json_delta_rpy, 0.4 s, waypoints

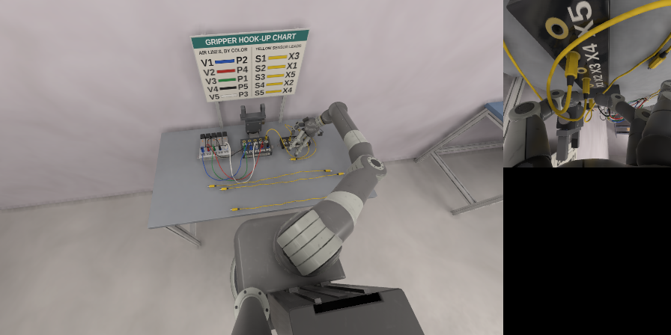R 693 -203 916, 16 67 -73, -96 28 4, 23, tips 0 -25 158, 30 124 157, 0 22 160, -30 123 157. Base. Camera 7 146 1763, 51 -8 -86, -15 -99 0

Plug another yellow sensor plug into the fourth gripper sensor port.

{"arm": {"position": {"x": -12.3, "y": -45.8, "z": 73.1}, "rotation": {"roll": -0.5, "pitch": 0.0, "yaw": 0.5}, "thumb": {"thumb_x": 0.0, "thumb_y": 0.1, "thumb_z": 0.1}, "index": {"index_x": 0.0, "index_y": 0.4, "index_z": -0.4}, "middle": {"middle_x": 0.0, "middle_y": 0.1, "middle_z": -0.1}, "ring": {"ring_x": 0.0, "ring_y": 0.9, "ring_z": -0.6}}, "base": {"forward": -0.2, "left": 0.0, "turn_left": 0.0}}
